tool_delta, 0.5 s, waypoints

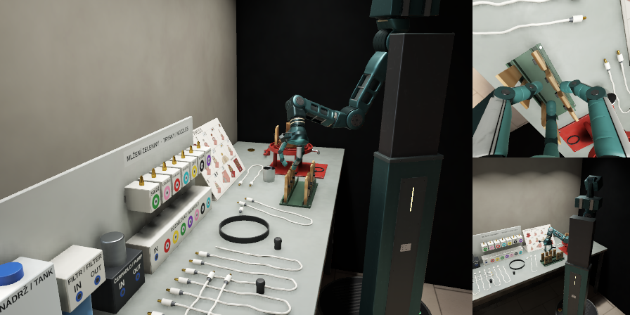R 223 486 1521, -13 99 5, -22 -8 97, 34, tips 0 -25 153, 22 13 152, -22 13 153. Base. Camera 637, 0 29 96, 100 1 0

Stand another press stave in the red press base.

R495499538501500500501t500500500i500500500m499501500 B500500500
